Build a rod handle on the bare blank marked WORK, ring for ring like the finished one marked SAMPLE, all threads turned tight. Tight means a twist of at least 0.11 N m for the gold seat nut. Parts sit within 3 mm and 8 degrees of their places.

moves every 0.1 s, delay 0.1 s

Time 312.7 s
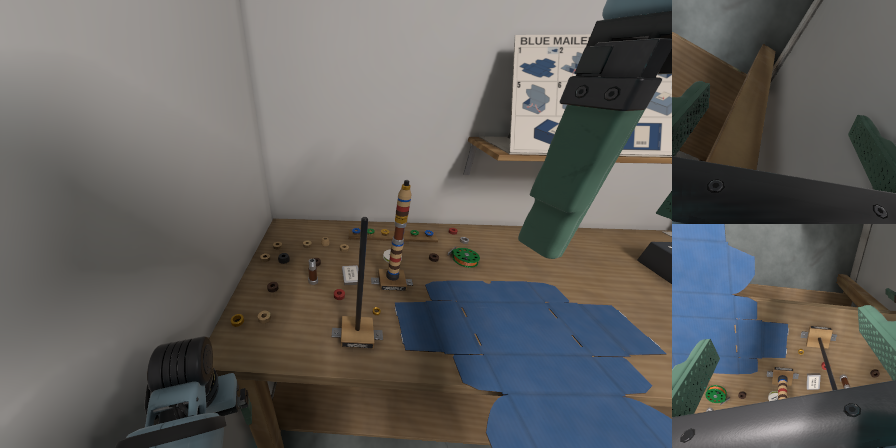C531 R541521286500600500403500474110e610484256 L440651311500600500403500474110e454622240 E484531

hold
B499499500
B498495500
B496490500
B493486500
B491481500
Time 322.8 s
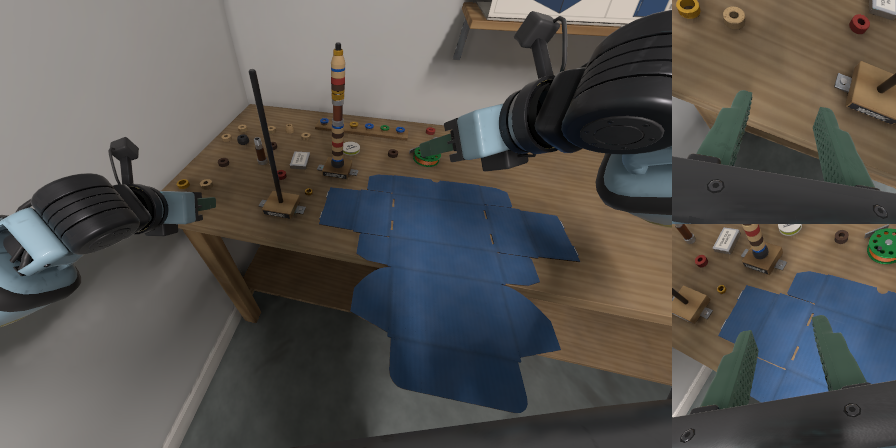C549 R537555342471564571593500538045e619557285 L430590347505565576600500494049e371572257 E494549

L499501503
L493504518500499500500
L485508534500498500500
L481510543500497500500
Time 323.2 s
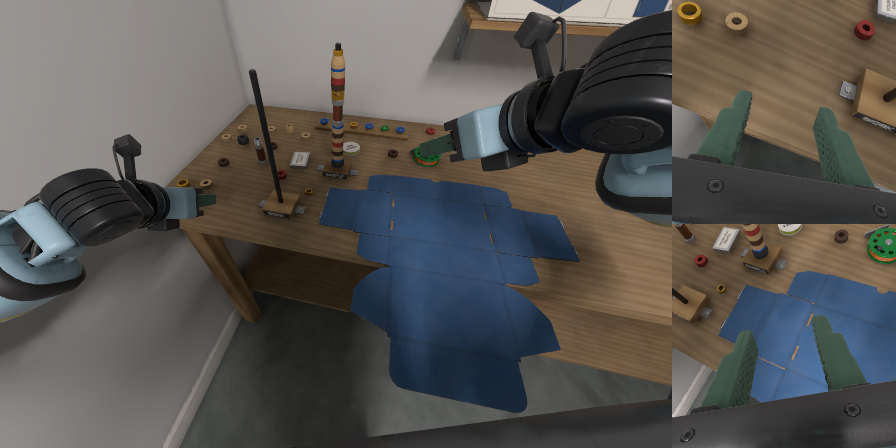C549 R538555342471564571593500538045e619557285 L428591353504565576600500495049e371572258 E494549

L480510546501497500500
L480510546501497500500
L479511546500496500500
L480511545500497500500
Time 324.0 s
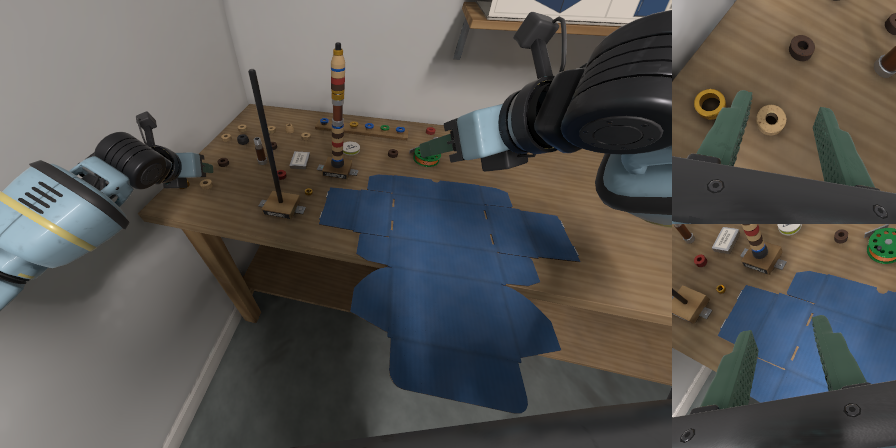C549 R538555342471564571593500538045e619557284 L413599386498564577600500503049e385572273 E494549

L500500500
B501500499
B509502496
B523504490
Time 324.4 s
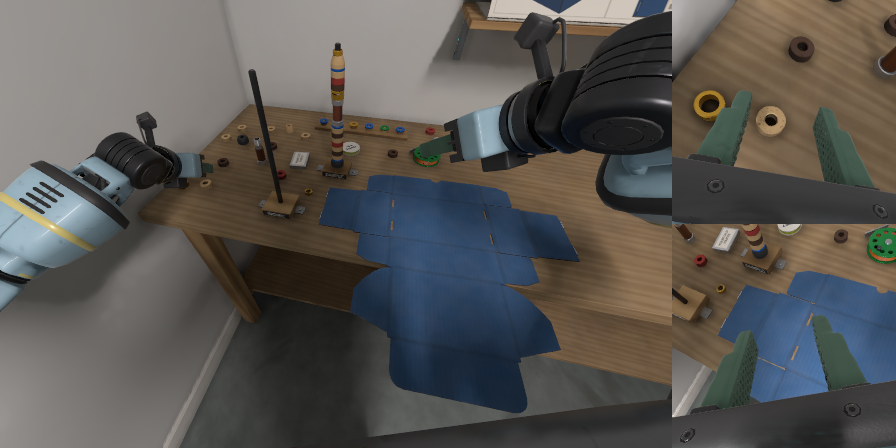C548 R538555342471564571593500538045e619557285 L413599386498564577600500503049e385572273 E494549

B538506483
L499504504499500500500 B548508479
B553509477
B551508478
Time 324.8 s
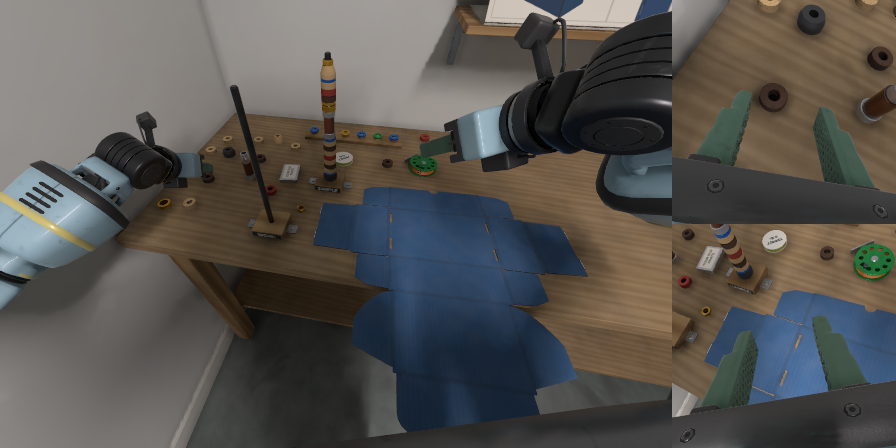C549 R538555342471564571593500538045e619557282 L413599386498564577600500503049e385572269 E494549

B542506481
B528504487
B512502494
hold
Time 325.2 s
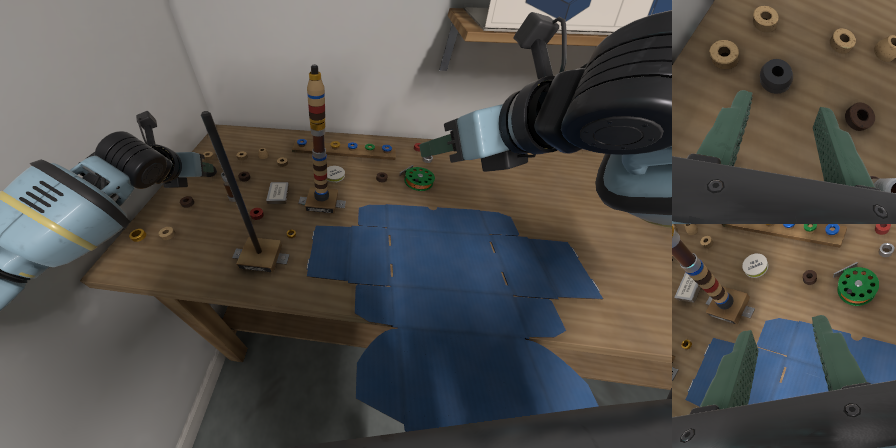C549 R538555342471565571593500538045e619557283 L414599385498565576600500503049e385572272 E494549

hold
hold
hold
hold
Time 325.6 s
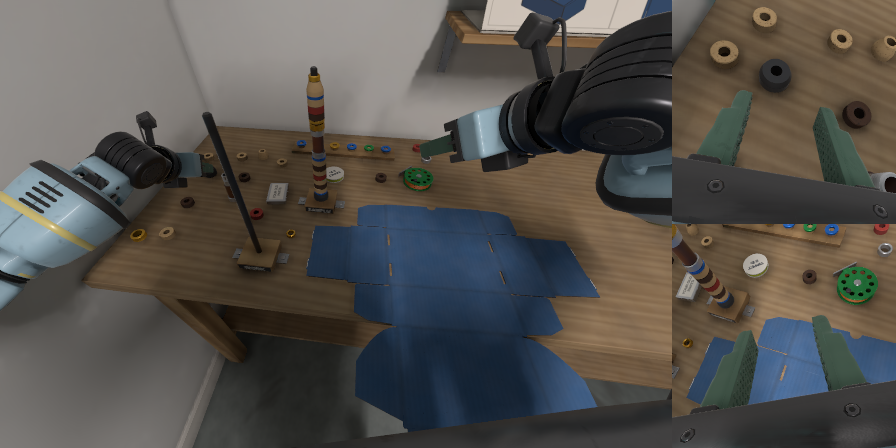C549 R538555342471564571593500538045e619557285 L413598386497564577600500503049e385572273 E494549

hold
L500500500
hold
hold
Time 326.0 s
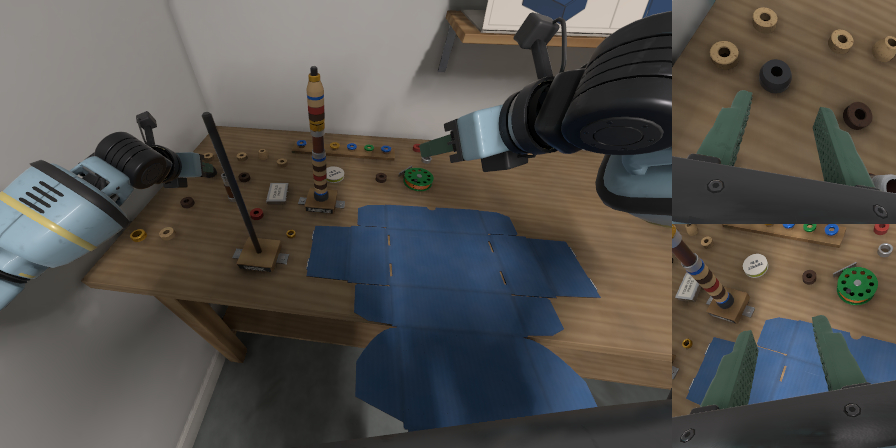C549 R538555342471564571593500538045e619557285 L413599386497564577600500503049e385572273 E494549

L494503512500499500515
L488505524500498500530
L487507529500498500500
L487507527500498501500
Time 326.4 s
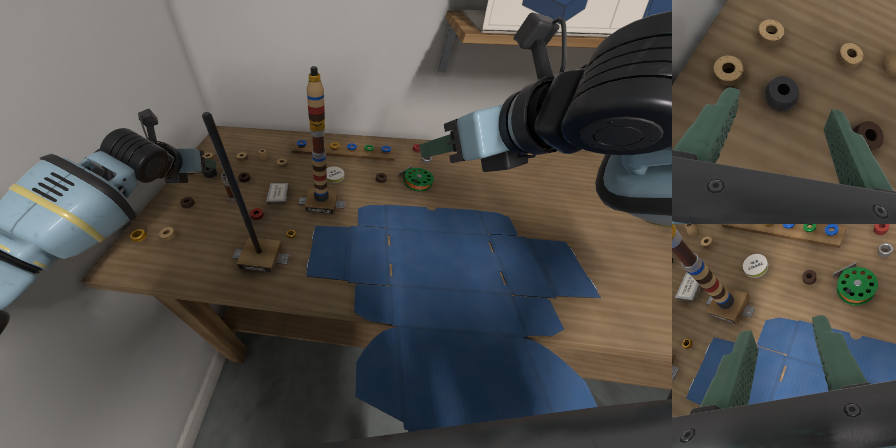C549 R538555342471564571593500538045e619557285 L410600393496564577600500505075e389571276 E494549

L492503516
L497500505
hold
hold
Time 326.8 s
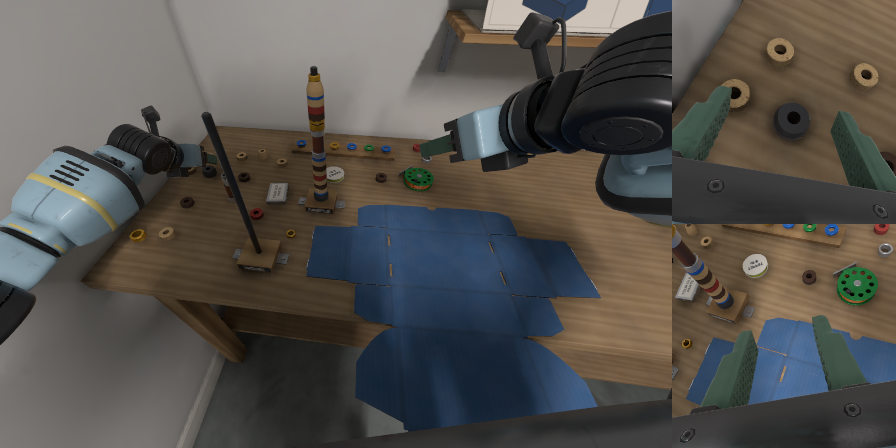C549 R538555342471564571593500538045e619557285 L407602398495564576600500507079e394569281 E494549

L506510507500500500475
L510519512500500500469
L510523510
L504520505
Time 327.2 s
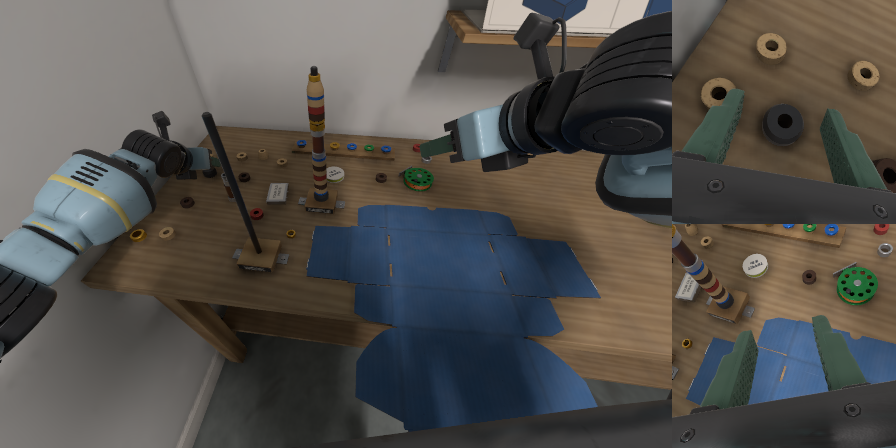C549 R538555342471564571593500538045e619557284 L410607402495564576600500506054e399570283 E494549

L501513501
hold
hold
hold
L500500500500500500483
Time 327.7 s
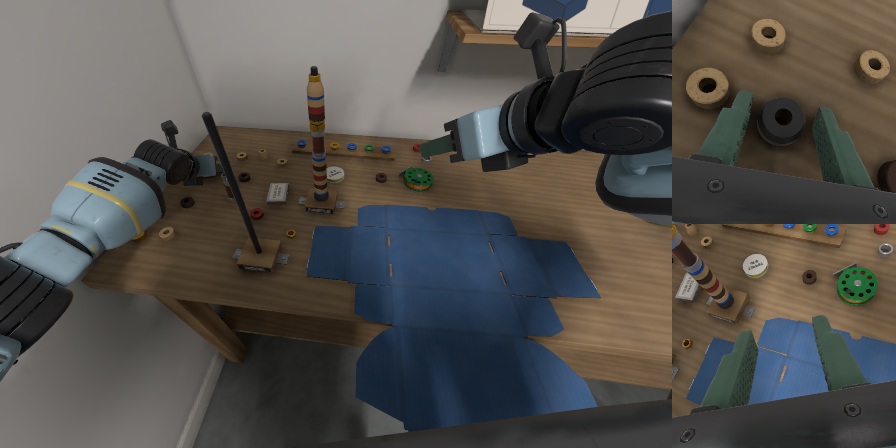C549 R538555342471564571593500538045e619557285 L411611402495564577600500507048e402572284 E494549

hold
hold
hold
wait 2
L500486500
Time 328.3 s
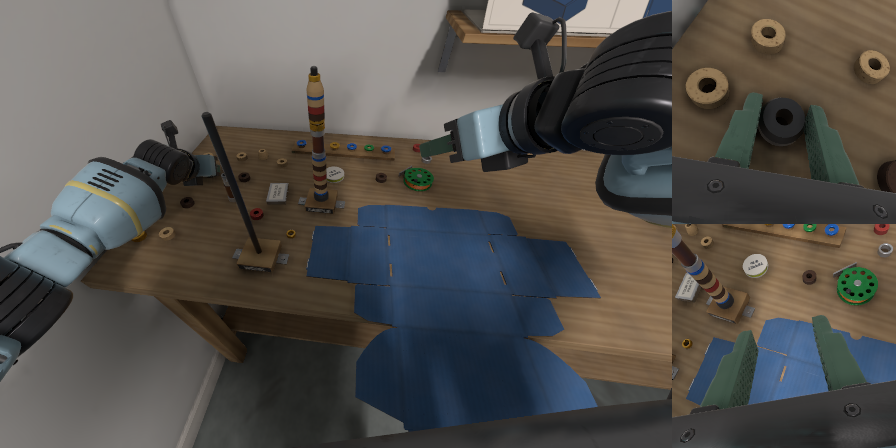C549 R538555342471564571593500538045e619557285 L411611402495564577600500507034e402572284 E494549

L500471500
L500457501
L500451500
L500446500
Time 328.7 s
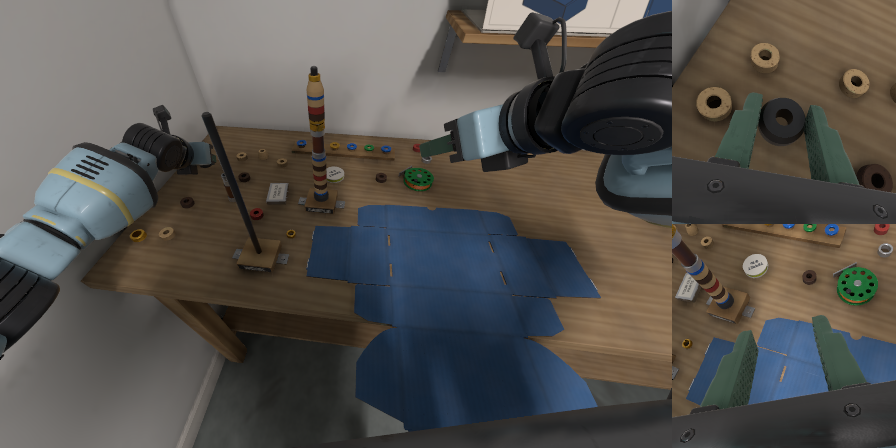C549 R538555342471564571593500538045e619557285 L411600402495564577600501507034e400568285 E494549

L500446500
L501447499
L503447496
L507449489500499500500
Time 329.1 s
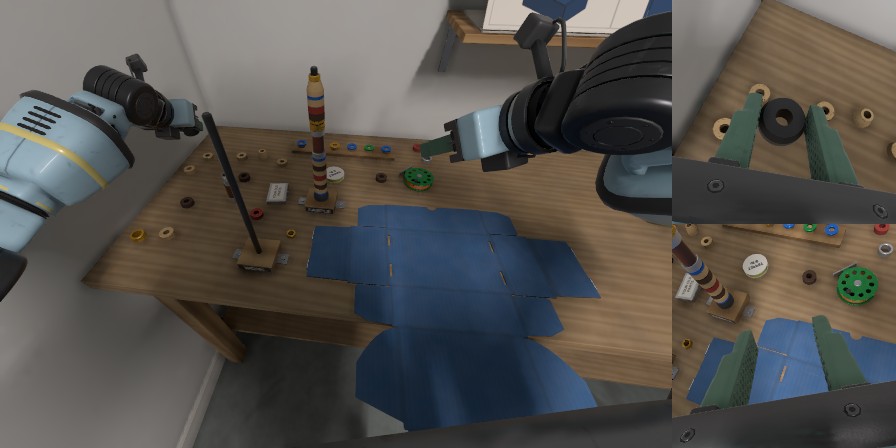C549 R538555342471564571593500538045e619557285 L411577402495564577600500506034e398558286 E494549

L511452482
L516459474500499500500
L520465468499498500500
L523473463499498500500
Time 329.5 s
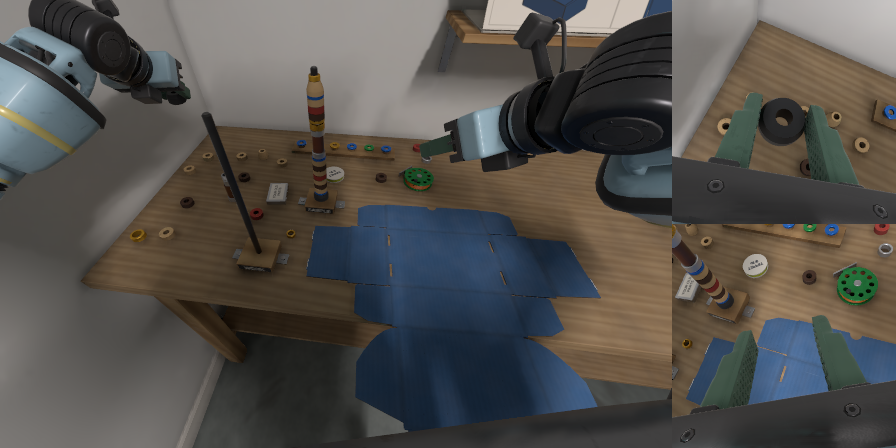C549 R538555342471564571593500538045e619557285 L415556394494564577600500508034e394550285 E494549

L525478460500498500500
L526482458500498499500
L527483458500498499500
L527484458499498500500
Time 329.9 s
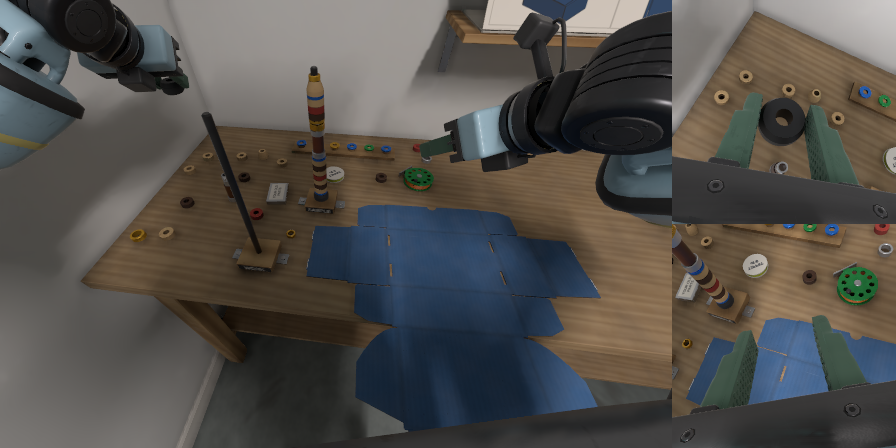C549 R538555342471564571593500538045e619557285 L426546377492564577599500511034e389548282 E494549

L527484458499498500500
L527483457500498500500
L527483457499498500500e502485502
L527483457499498500500e501474501
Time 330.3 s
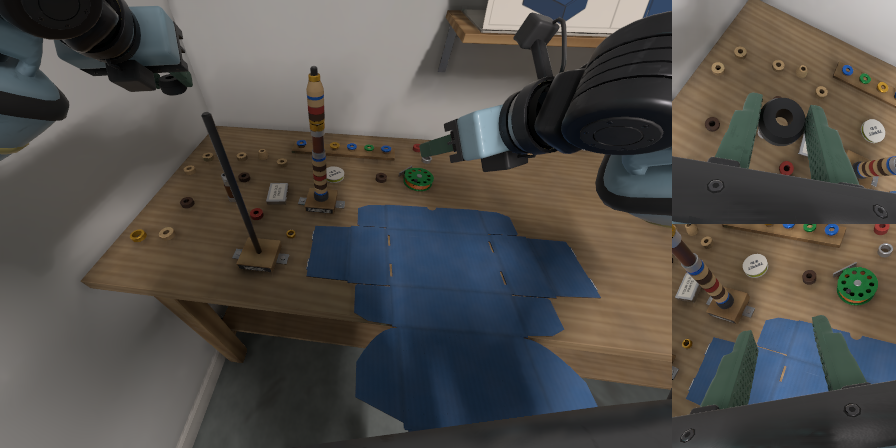C549 R538555342471564571593500538045e619557285 L437538359489564576599500514034e389546282 E494549

L527484458499498500500e501464499
Re500501500 L527484458499498500500e503458497
L528484457500498500500e505453495
L528488456499498500500e509455495
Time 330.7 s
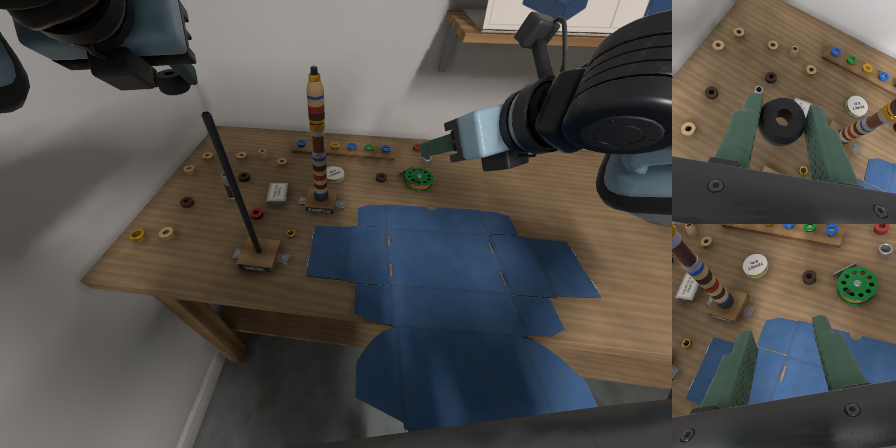C549 R538555342471564571593500538045e619557285 L449531340487564576599500517034e390531282 E494549

L527493458499498499500e510457493
L520505468e509468493
L512514480499499500500e505483496
L505512491e503494499
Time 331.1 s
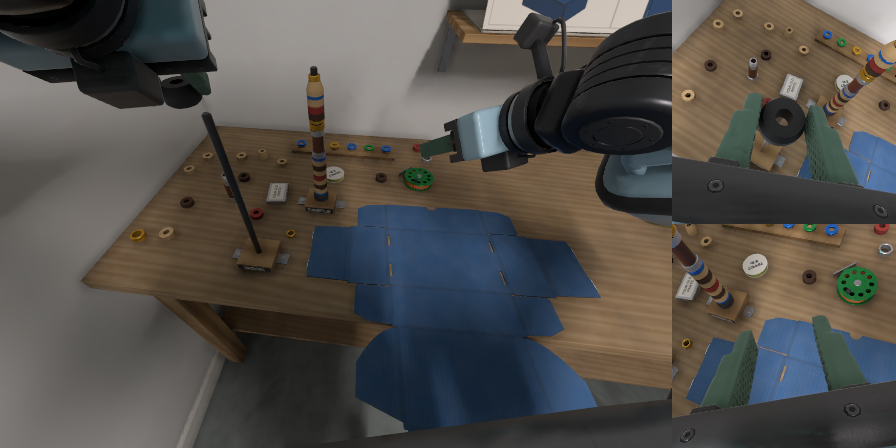C549 R538555342471564571593500538045e618558285 L459528323485564576598500519034e393514279 E494549

L502505498e501497499
Le499499499
hold
L500500502
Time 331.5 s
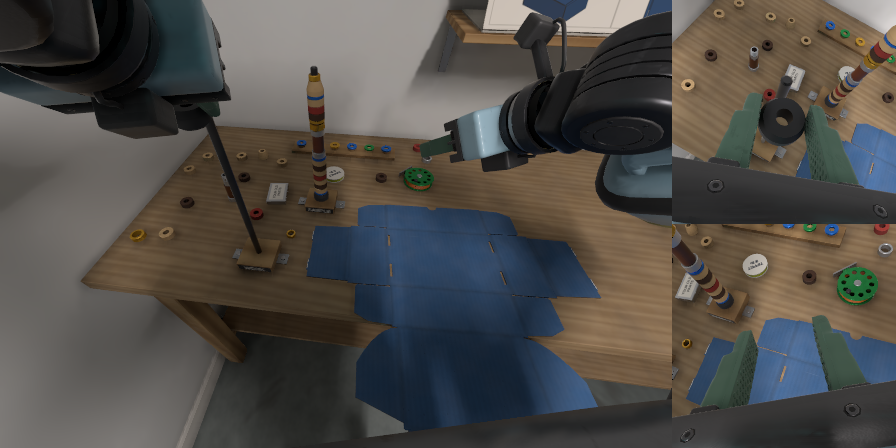C549 R538555342471564571593500538045e619557285 L461531320485564575598500520034e394512279 E494549

L498500512e498498498
L496502523e496495495
L495502527e497498497
L495503526
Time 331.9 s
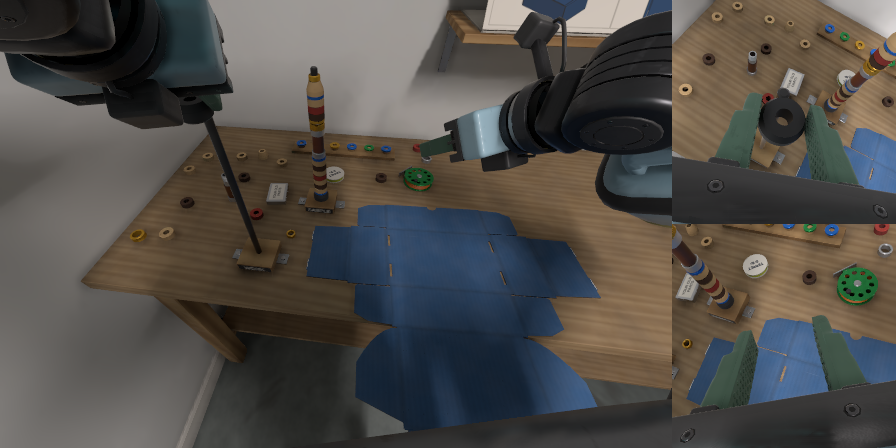C549 R538555342471564571593500538045e619557285 L460532325485564575598500520034e393511278 E494549

L497507516
L499513505
L500523500
L500534499
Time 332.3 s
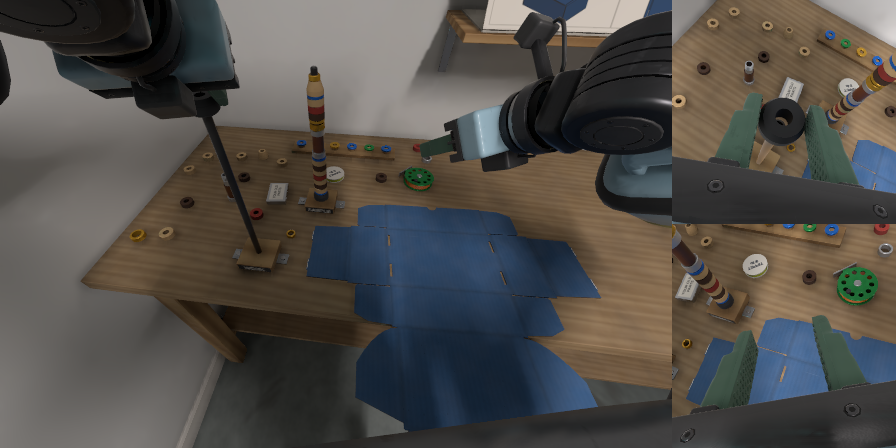C549 R538555342471564571593500538045e619557285 L459535333485565575598500520034e393513278 E494549

L500544500
L500550500
L500552500
L500552500e498524505
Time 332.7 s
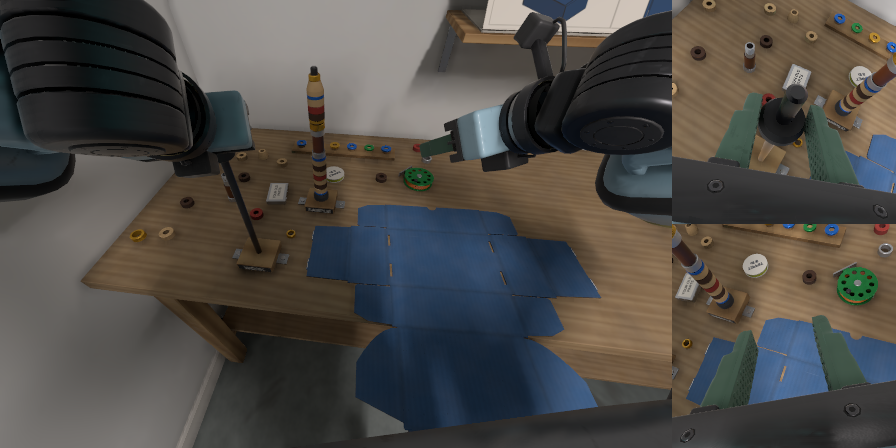C549 R538555342471564571593500538045e619557285 L458550332485564575598500520034e391522281 E494549

L500552500e499523505
L501551500
L501552500
L500552500
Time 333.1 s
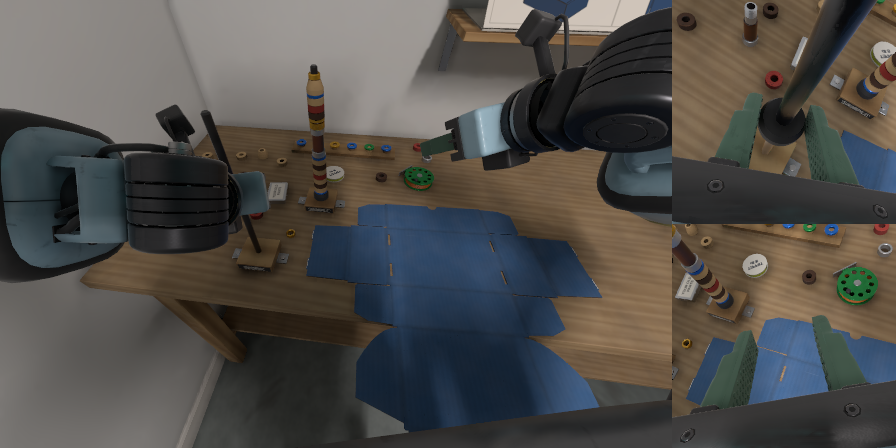C549 R538554342471564571593500538045e618557285 L458575332484564575598500520034e391533283 E494549

L500552500
L500550499
L500542499e502529499
L500531500500500500514
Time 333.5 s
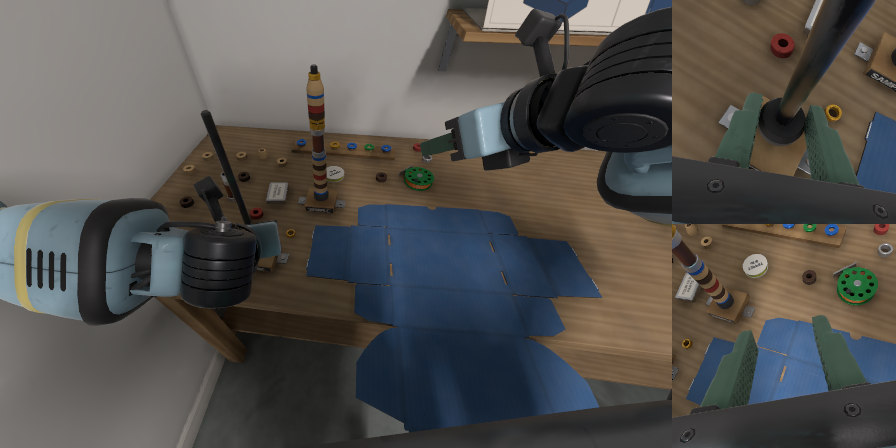C549 R538554342471564571593500538045e618557285 L458598332485564575598500520034e392546284 E494549

L500517500
hold
hold
hold
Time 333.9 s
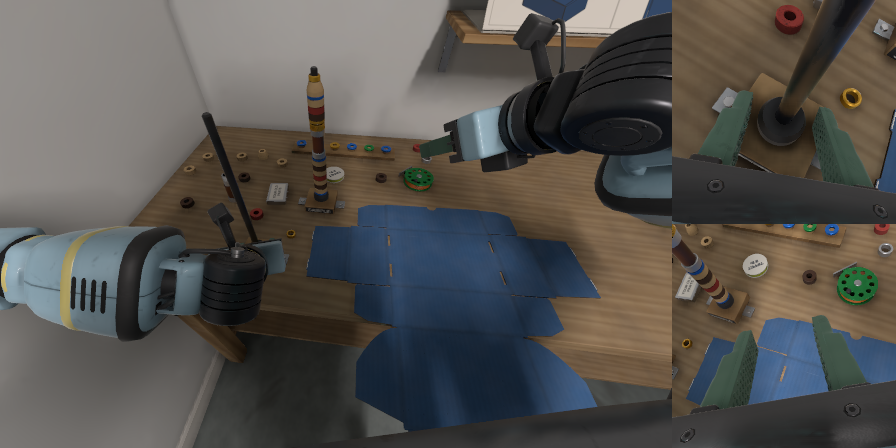C549 R538555342471564571593500538045e619558285 L458607333484564575598500520048e393553284 E494549

L500500500
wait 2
L503497485
L506491471
L507477469
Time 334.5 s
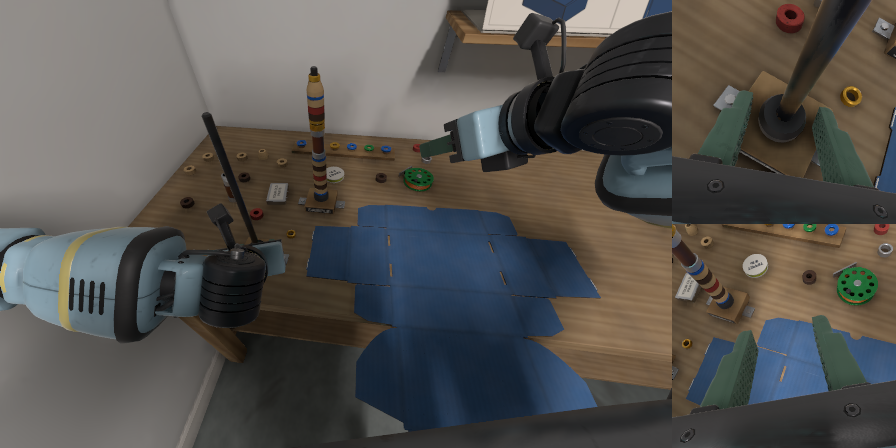C549 R538555342471564571593500538045e619557284 L459606330484564575598501520048e393553284 E494549

L506462476
L503452486500500500500
L501446496
L500444500e497461499
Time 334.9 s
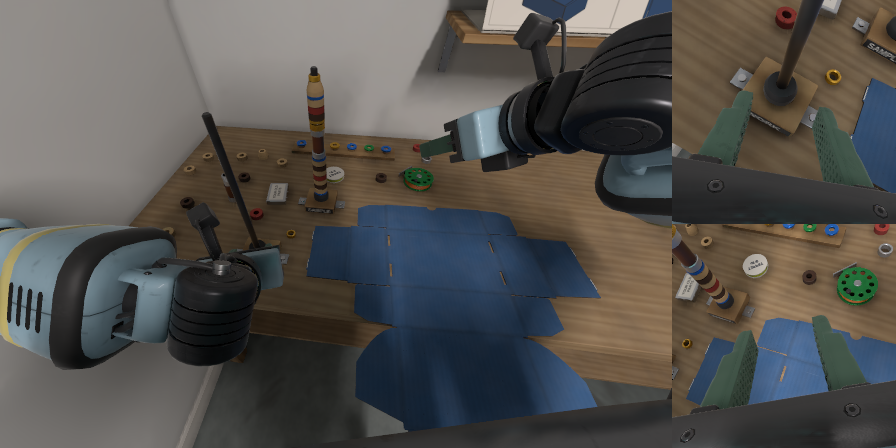C549 R538555342471564571593500538045e619558285 L461592320485564575598500520048e393548285 E494549

L500444501e500448497
L500443500e501440491
L500444500e498450488
L500443501e499463488
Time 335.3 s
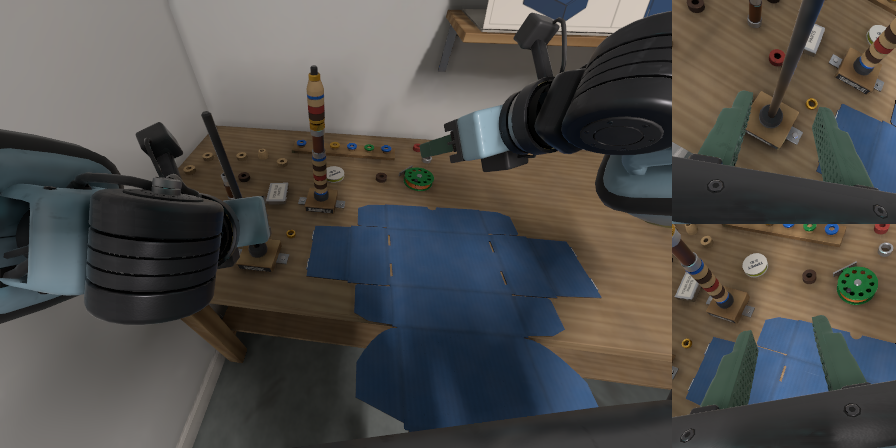C549 R538555342471564571593500538045e619557285 L461567319485564575598500520048e393526283 E494549

L499445502e499470488
L497446507
L494449514500501500500
L488460527500502500500
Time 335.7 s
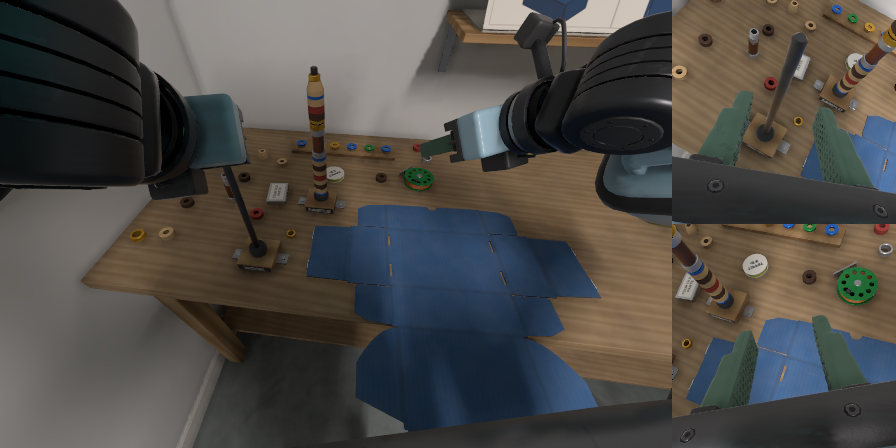C549 R538555342471564571593500538045e619557285 L461543321485564575598500519048e392512278 E494549

L483474539500503500500
L480491546500503500500
L479503549501504500497
L479510550501504500500e492516501
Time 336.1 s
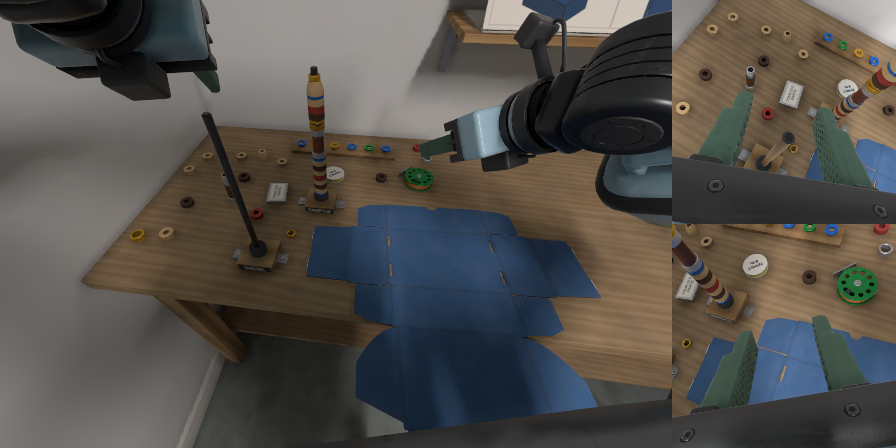C549 R538555342471564571593500538045e619557285 L454531336488565575599500516048e389512275 E494549

L478513550501504500500e495514502
L479514550501504500500
L479514550501504500500
L479515550501503500500
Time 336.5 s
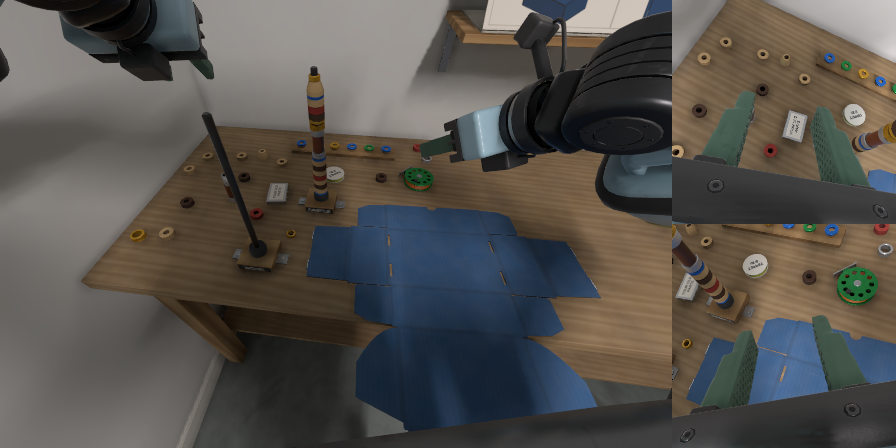C549 R538555342471564571593500538045e619558285 L445535357493565576600500510045e386519276 E494549

L479516550501503501497
L480520548500504501497
L481526544500504500500
L485536538501503500500e509517510
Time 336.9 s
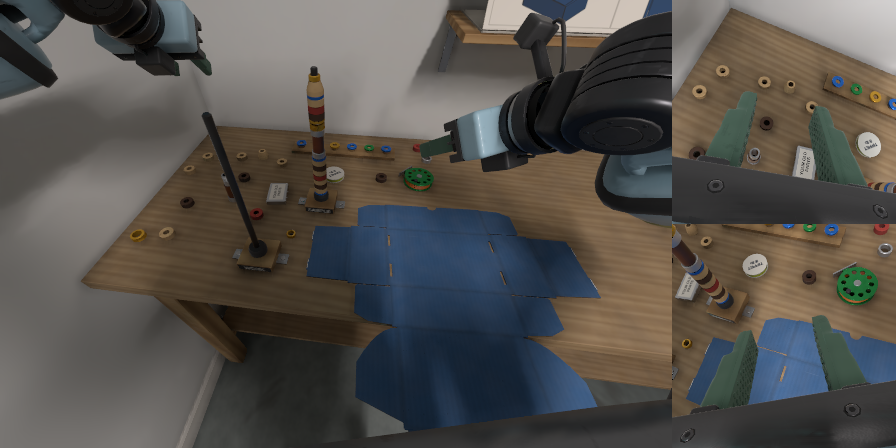C549 R538555342471564571593500538045e618557285 L436541379496565576600500505042e390525281 E494549

L488544530501502500500
L493551520
L496555511501501500500
L499558504
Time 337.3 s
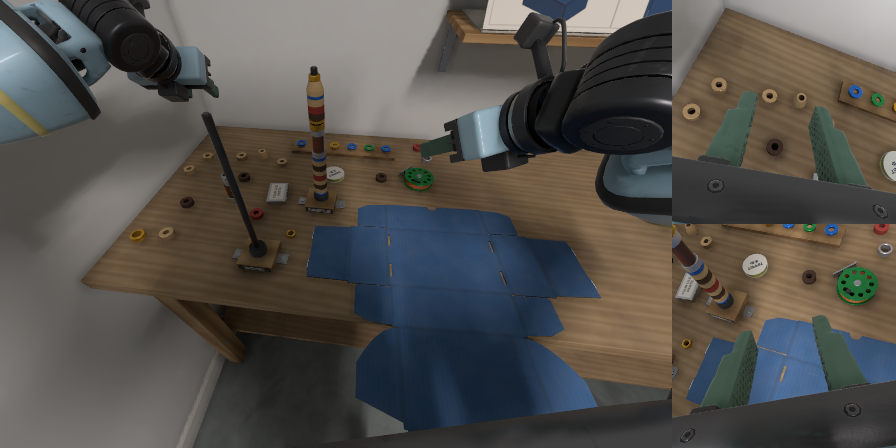C549 R538555342471564571593500538045e618557285 L430559392499565576600500502042e393534285 E494549

L500556501
L500552500
L500544499
L500527499e500509499
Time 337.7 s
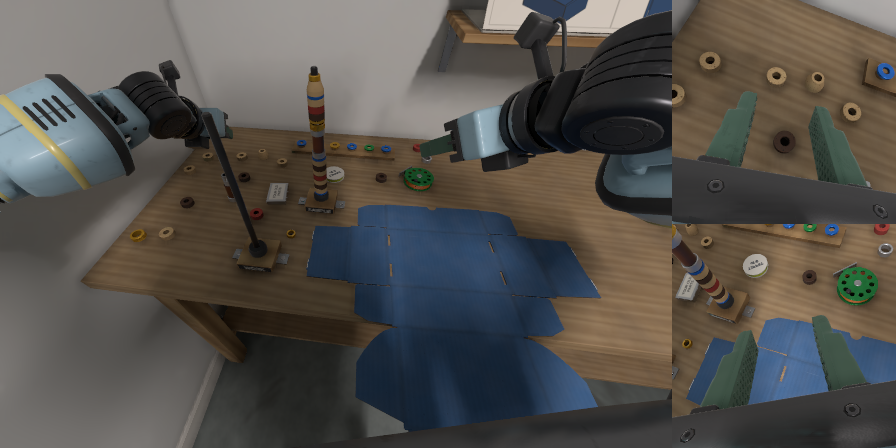C549 R538555342471564571593500538045e619557285 L430582394499564577600500501042e392546285 E494549

hold
hold
hold
B501500499
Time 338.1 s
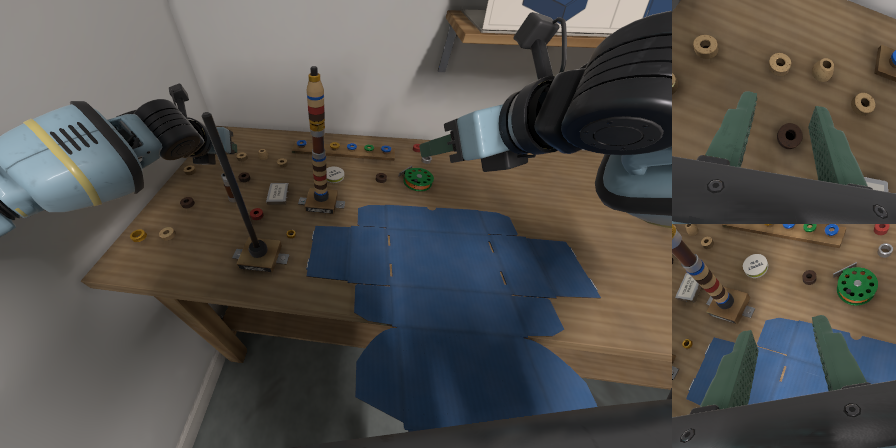C549 R538555342471564571593500538045e619557285 L430589393499564577600500501042e392548285 E494549

B509500489
B523499472
B538497455
B546496447
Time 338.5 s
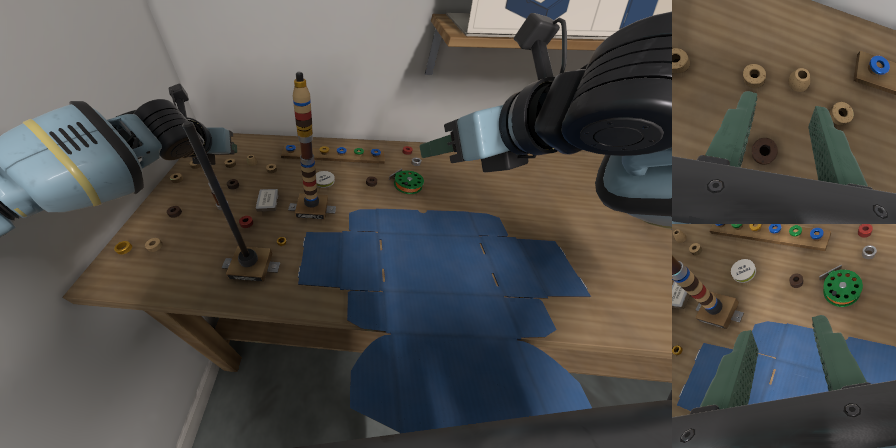C548 R538555342471564571593500538045e619558286 L430589394499564577600500501042e392548286 E494549

B545496447
B536497457
B521498474
L500497497500500500500
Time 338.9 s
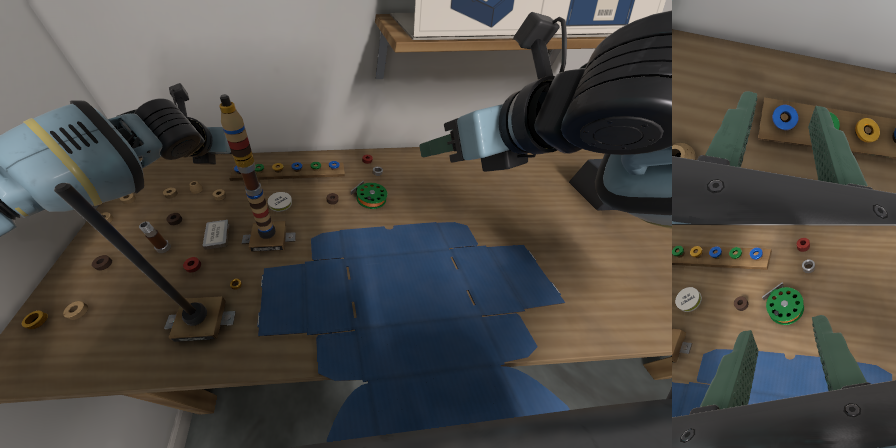C549 R538555342471564571593500538045e618557284 L430590393499564577600500501042e392548281 E494549

hold
hold
hold
hold
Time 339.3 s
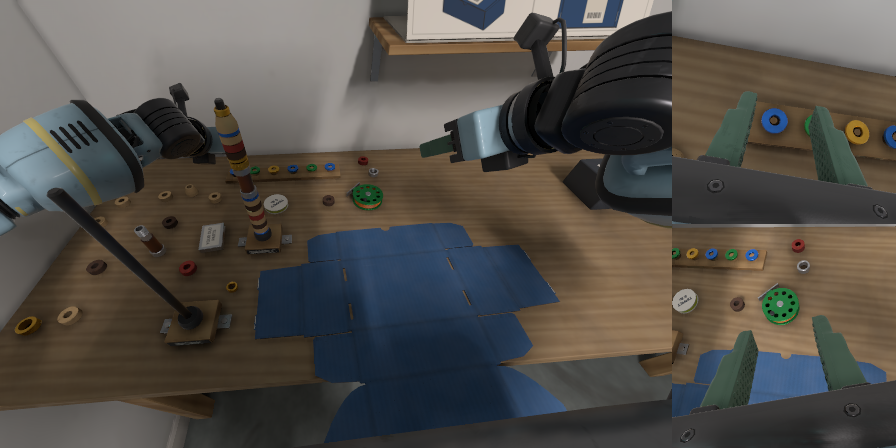C548 R538555342471564571593500538045e619558285 L430589394499564577600500501042e393548285 E494549

hold
hold
L500507500
L501514500
